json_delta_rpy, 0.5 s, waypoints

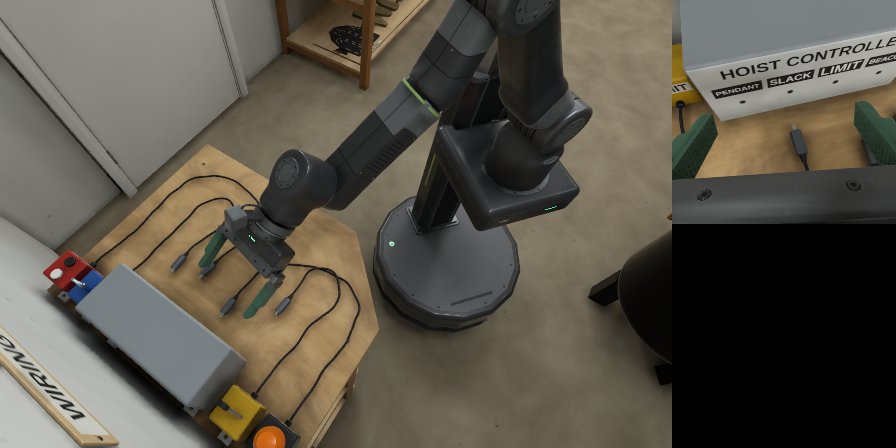R 237 -701 122, 33 -71 -62, -88 -47 7, 110. Base. Camera 508 -586 733, -47 13 -87, 28 96 -1

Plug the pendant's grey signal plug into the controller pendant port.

{"arm": {"position": {"x": -109.4, "y": -34.1, "z": -18.3}, "rotation": {"roll": -3.6, "pitch": -6.1, "yaw": 7.8}}, "base": {"forward": -0.1, "left": -0.1, "turn_left": 0.0}}
